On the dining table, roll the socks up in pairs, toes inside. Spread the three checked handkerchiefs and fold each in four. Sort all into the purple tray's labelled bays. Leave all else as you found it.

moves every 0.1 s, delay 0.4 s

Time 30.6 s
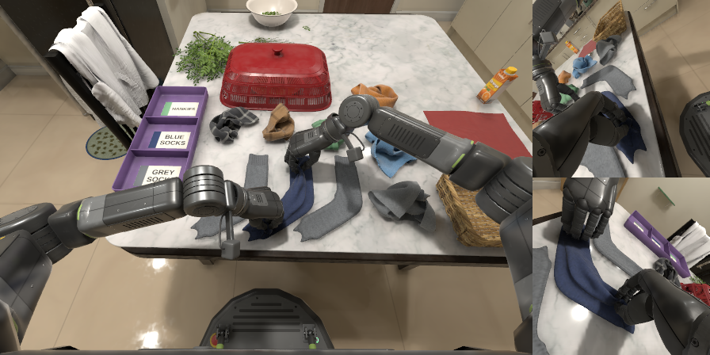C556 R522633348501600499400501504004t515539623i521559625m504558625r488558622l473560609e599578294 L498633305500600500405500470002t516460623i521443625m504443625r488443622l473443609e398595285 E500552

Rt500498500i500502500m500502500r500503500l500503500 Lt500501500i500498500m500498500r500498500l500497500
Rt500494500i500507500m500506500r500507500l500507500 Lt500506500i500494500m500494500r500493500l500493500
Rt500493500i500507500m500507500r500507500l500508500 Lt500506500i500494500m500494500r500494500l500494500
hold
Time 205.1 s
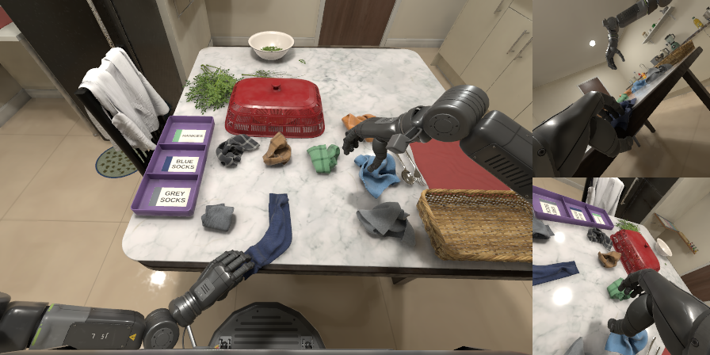C552 R556607348500600500443500582056t515511624i521582625m504583625r487583622l473585609e622574272 L483661295554567550451574454041t515481624i521425625m504423626r488425622l472424609e382600260 E500552

L502494502490500511500t500496500i500504500m500506499r500503500
L502494501489501512500t500493499i500504500m500503499r500505500l500505500
L502495501489500511500t500499500i500501500r500502500l500501500
L502495502489500511500t500496500i500505500m500505500r500504500l500504500
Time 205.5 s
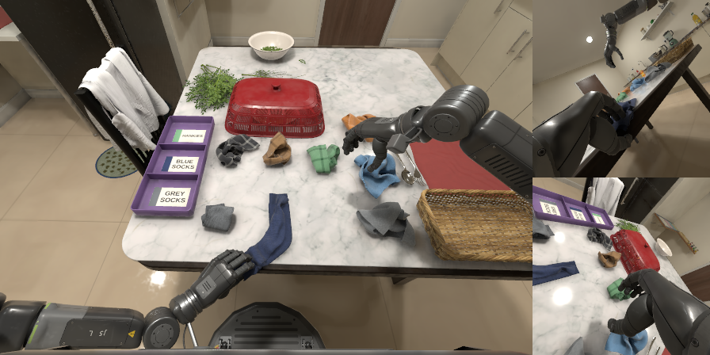C552 R556607348500600500443500582056t515511624i521582625m504583625r487583622l473585609e622574273 L483659295550573546447568450030t515476624i521431625m504429626r488431622l472429609e380598260 E500552

L503495503489500512500
L503495503488500512500t500496500i500505500m500505500r500505500l500505500
L503496503488500512500t500496500i500504500m500506500
L502497503489500511500t500496500i500504500m500506500r500504500l501504500
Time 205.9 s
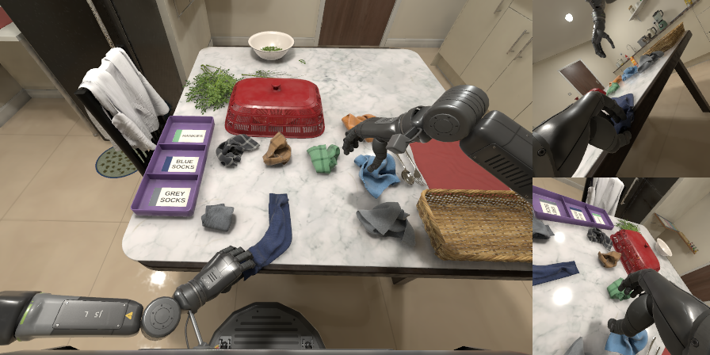C552 R556607348500600500443500582056t515511624i521582625m504583625r487583622l473585609e622574272 L484658295538585536438553442022t515471624i521435625m504432625r488435622l472433609e379595263 E500552

L501498502493500508500t500496500m500506500
L501499502496500504500t500492497i500506498m500503498r500505500l500505500
L501499501498500502500t499500500i500502500m500502500r500502500l500502500
L501499502498500502500t500498501i500504500m500505500r500505500l500505500
